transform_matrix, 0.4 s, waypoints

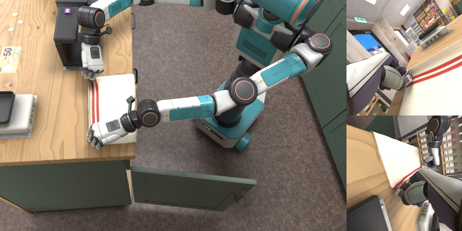R 654 -398 884, 39 -25 -89, 35 93 -11, 0, tips 34 46 118, 21 50 119, 5 32 96, -9 29 92, -21 31 87. L 826 -192 879, 48 -25 -84, -75 38 -54, 0, tips 28 -45 119, 21 -56 121, 5 -29 74, -8 -26 70, -18 -29 63. Camera 1000 205 1769, -43 -25 -87, -64 76 9
right matrix: -0.851 0.347 0.393 0.654 0.266 0.932 -0.247 -0.398 -0.452 -0.106 -0.886 0.884; gripper: 0.000; thumb: 0.034 0.046 0.118; index: 0.021 0.050 0.119; middle: 0.005 0.032 0.096; ring: -0.009 0.029 0.092; little: -0.021 0.031 0.087
left matrix: -0.459 -0.747 0.481 0.826 -0.889 0.382 -0.254 -0.192 0.006 -0.544 -0.839 0.879; gripper: 0.000; thumb: 0.028 -0.045 0.119; index: 0.021 -0.056 0.121; middle: 0.005 -0.029 0.074; ring: -0.008 -0.026 0.070; little: -0.018 -0.029 0.063

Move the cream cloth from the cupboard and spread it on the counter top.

right matrix: -0.851 0.347 0.393 0.654 0.266 0.932 -0.248 -0.398 -0.452 -0.106 -0.886 0.885; thumb: 0.032 0.049 0.118; index: 0.021 0.046 0.118; little: -0.022 0.031 0.087
left matrix: -0.458 -0.747 0.481 0.826 -0.889 0.382 -0.254 -0.192 0.006 -0.544 -0.839 0.879; thumb: 0.026 -0.050 0.117; index: 0.020 -0.048 0.118; ring: -0.008 -0.026 0.069; little: -0.017 -0.029 0.065
